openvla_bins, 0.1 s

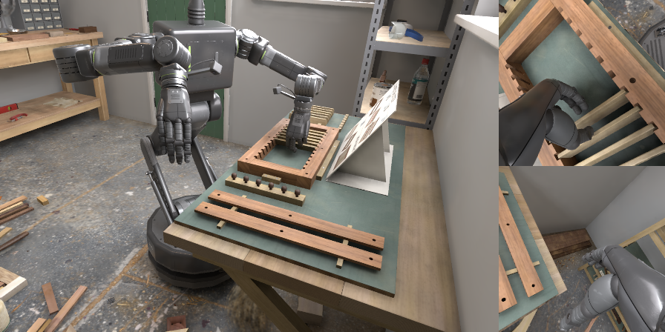R -158 -45 807, -5 88 47, 20 47 -86, 96, tips 15 -12 123, 21 106 124, 4 106 125, -13 107 122, -28 104 102. L 171 -86 1256, 17 53 83, 39 -81 44, 28, tips 15 -26 124, 23 -68 125, 6 -69 126, -10 -40 63, -22 -40 55. Base. Camera 1333, 5 -88 -47

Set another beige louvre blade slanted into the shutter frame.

128 128 128 128 128 128 255 128 128 128 128 128 128 128 128 128 128 128 128 128 128 128 128 128 128 128 128 128 75 128 128 128 129 128 128 128 128 128 128 128 129 128 127 129 128 128 128
